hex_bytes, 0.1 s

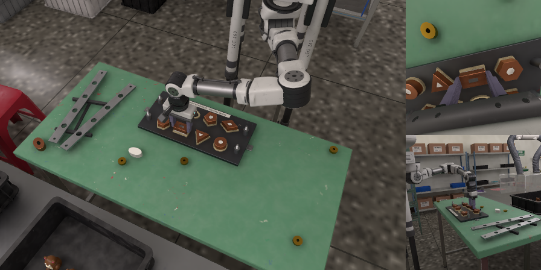R -78 976 737, 1 100 0, -91 0 42, 54. Base. Camera 1023, 0 81 58, 100 0 0

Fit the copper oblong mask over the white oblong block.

80080081E8008008009A0800800800
